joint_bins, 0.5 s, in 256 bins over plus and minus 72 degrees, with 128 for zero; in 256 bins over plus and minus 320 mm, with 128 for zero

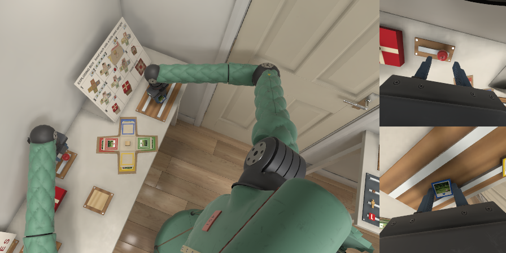R joints 17 62 -37 100 62 -89 38, 601 -540 822, -18 -4 -98, -20 -98 8, 43. L joints 50 15 -62 82 49 -96 62, 807 -40 889, 0 0 -100, 14 -99 0, 52. Torso joints 849. Base. Camera 270 60 2076, 9 -39 -92, -87 -48 12

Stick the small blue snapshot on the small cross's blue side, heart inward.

127 130 134 134 133 128 141 93 128 128 128 128 128 128 128 120 128 128 128 128
